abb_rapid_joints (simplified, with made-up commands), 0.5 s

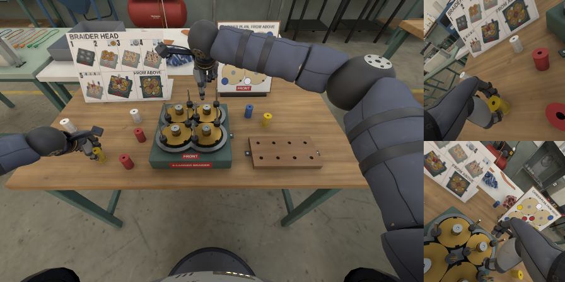R joints 94 10 -88 76 61 -79 67, 635 33 208, -3 -2 -100, 100 4 -3, 54, tips 15 12 124, 23 82 125, 7 81 125, -10 40 66, -21 39 60. L joints 77 82 -99 115 41 -55 75, 486 422 45, -1 0 -100, -93 -38 1, 25, tips 15 -25 124, 25 -66 126, 6 -65 125, -10 -40 63, -21 -39 57. Torso joints 685. Base. Head 0 52. Camera 126 0 570, 62 0 -78, 0 -100 0
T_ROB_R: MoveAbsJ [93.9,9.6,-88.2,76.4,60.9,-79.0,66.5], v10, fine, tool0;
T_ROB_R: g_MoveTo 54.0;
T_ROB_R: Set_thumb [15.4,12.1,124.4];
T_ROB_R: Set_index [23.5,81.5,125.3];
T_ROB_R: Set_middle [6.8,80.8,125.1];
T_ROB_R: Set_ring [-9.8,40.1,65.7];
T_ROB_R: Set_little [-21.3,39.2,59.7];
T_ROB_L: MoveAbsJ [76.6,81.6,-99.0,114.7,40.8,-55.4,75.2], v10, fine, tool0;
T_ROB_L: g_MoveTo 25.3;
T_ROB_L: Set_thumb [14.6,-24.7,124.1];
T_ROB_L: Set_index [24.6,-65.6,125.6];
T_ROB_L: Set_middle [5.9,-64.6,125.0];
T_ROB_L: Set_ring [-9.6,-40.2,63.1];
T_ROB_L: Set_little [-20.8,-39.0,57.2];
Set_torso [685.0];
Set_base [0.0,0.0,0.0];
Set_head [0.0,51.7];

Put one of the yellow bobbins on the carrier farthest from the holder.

T_ROB_R: MoveAbsJ [91.8,27.1,-87.7,85.5,60.8,-74.3,59.3], v300, fine, tool0;
T_ROB_R: Set_thumb [15.5,11.4,124.4];
T_ROB_R: Set_index [23.4,81.5,125.3];
T_ROB_R: Set_middle [6.7,80.9,125.1];
T_ROB_R: Set_ring [-9.9,40.2,65.9];
T_ROB_R: Set_little [-21.2,38.8,59.0];
T_ROB_L: MoveAbsJ [84.0,80.1,-94.5,117.7,50.0,-63.9,68.1], v200, fine, tool0;
T_ROB_L: g_MoveTo 10.3;
T_ROB_L: Set_thumb [17.4,-45.6,118.2];
T_ROB_L: Set_index [22.2,-52.4,121.9];
T_ROB_L: Set_middle [5.7,-55.9,121.9];
T_ROB_L: Set_ring [-9.6,-40.6,57.8];
T_ROB_L: Set_little [-20.8,-40.2,52.9];
Set_base [-0.1,0.0,0.0];
